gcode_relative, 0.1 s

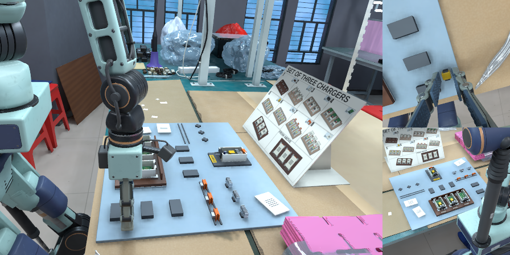R 303 -212 45, 0 0 -100, -8 -100 0, 26. Base. Camera 290 -722 489, 24 88 -41, 97 -23 8

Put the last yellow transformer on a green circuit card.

G91 G1 X0.0 Y0.0 Z0.0 A0.0 B0.0 C0.0 S14.3
